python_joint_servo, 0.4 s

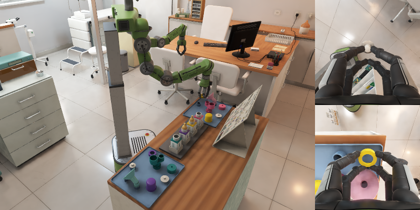R joints 11 8 35 72 116 152 63, 533 -285 50, 0 -1 -100, 74 67 -1, 32, tips 20 -23 146, 18 25 146, -18 11 145, -18 -11 144. L joints 27 35 34 41 125 141 -96, 588 452 121, 0 0 -100, 97 -26 0, 10, tips 19 13 146, 18 -13 146, -18 -4 146, -18 7 146. Torso joints 746. Base. Camera -158 -1679 952, 19 82 -55, 97 -23 -1
right.servo_j([0.189, 0.146, 0.606, 1.249, 2.021, 2.658, 1.103])
right.gripper.move(0.032)
right.move_thumb(0.020, -0.023, 0.146)
right.move_index(0.018, 0.025, 0.146)
right.move_middle(-0.018, 0.011, 0.145)
right.move_ring(-0.018, -0.011, 0.144)
left.servo_j([0.465, 0.603, 0.592, 0.718, 2.188, 2.458, -1.682])
left.gripper.move(0.010)
left.move_thumb(0.019, 0.013, 0.146)
left.move_index(0.018, -0.013, 0.146)
left.move_middle(-0.018, -0.004, 0.146)
left.move_ring(-0.018, 0.007, 0.146)
torso.move(0.746)
base.move(0.000, 0.000, 0.000)

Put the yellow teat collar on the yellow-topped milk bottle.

right.servo_j([0.314, -0.076, 1.114, 1.019, 1.870, 2.826, 0.446])
right.gripper.move(0.017)
right.move_thumb(0.018, 0.010, 0.129)
right.move_index(0.018, -0.021, 0.119)
right.move_middle(-0.018, -0.025, 0.120)
right.move_ring(-0.018, 0.025, 0.120)
left.servo_j([0.465, 0.601, 0.594, 0.719, 2.187, 2.460, -1.683])
left.gripper.move(0.000)
left.move_thumb(0.019, 0.004, 0.142)
left.move_index(0.020, 0.002, 0.140)
left.move_middle(-0.018, 0.010, 0.139)
left.move_ring(-0.018, -0.006, 0.140)
